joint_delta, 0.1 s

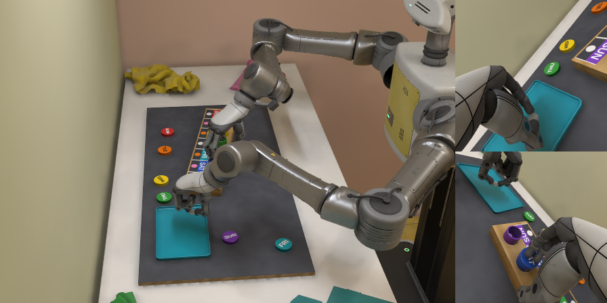R joints 87 37 -75 113 54 -74 75, 632 61 78, 3 1 -100, 91 40 3, 47, tips 13 18 134, 26 81 135, 6 81 135, -11 43 71. L joints 61 65 -51 101 70 -59 25, 735 290 53, 5 -2 -100, -91 42 -6, 3, tips 17 -36 122, 19 -63 123, 7 -47 72, -11 -44 64. Torso joints 552. Base. Camera 748 1507 1015, -7 -84 -54, -100 8 0

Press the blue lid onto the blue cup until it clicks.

R510497505492530492490504t500500500i500504501m501505502r500500500 L526479488548472465572497t500498499i500502499m500500500r500500500 B500500500
